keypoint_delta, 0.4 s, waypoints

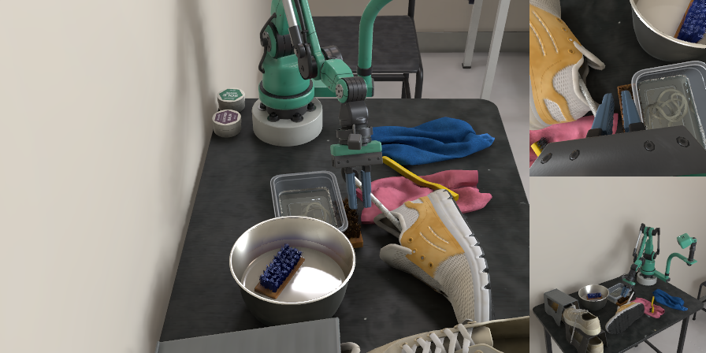R 118 745 896, 5 86 -50, -100 0 -10, 12. Camera 1572, -3 61 79, 100 5 0

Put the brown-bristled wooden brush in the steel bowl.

R499516500499500500499500500
